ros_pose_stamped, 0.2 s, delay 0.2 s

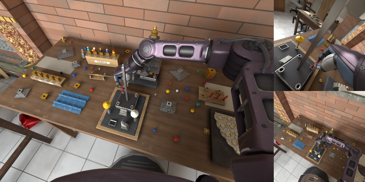R 435 107 890, -18 4 -98, 0 100 4, 0, tips 13 32 104, 14 48 105, 5 36 60, -8 34 53, -18 33 48. Base. Head 7 56. Camera 122 7 1322, 56 6 -83, 11 -99 0
pose: {position: {x: 0.4347, y: 0.1068, z: 0.8900}, orientation: {x: 0.003, y: -0.996, z: -0.022, w: 0.089}}
gripper: {position: 0.0000}
thumb: {thumb_x: 0.0128, thumb_y: 0.0318, thumb_z: 0.1044}
index: {index_x: 0.0140, index_y: 0.0479, index_z: 0.1055}
middle: {middle_x: 0.0053, middle_y: 0.0363, middle_z: 0.0596}
ring: {ring_x: -0.0081, ring_y: 0.0338, ring_z: 0.0526}
little: {little_x: -0.0183, little_y: 0.0327, little_z: 0.0481}
base: {forward: 0.0000, left: 0.0000, turn_left: 0.000}
head: {pan: 0.114, tilt: 0.974}

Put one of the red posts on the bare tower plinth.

pose: {position: {x: 0.4345, y: 0.1067, z: 0.8855}, orientation: {x: 0.003, y: -0.996, z: -0.022, w: 0.088}}
thumb: {thumb_x: 0.0133, thumb_y: 0.0356, thumb_z: 0.1034}
index: {index_x: 0.0143, index_y: 0.0450, index_z: 0.1049}
middle: {middle_x: 0.0053, middle_y: 0.0362, middle_z: 0.0603}
ring: {ring_x: -0.0082, ring_y: 0.0339, ring_z: 0.0533}
little: {little_x: -0.0182, little_y: 0.0327, little_z: 0.0481}
head: {pan: 0.112, tilt: 0.974}
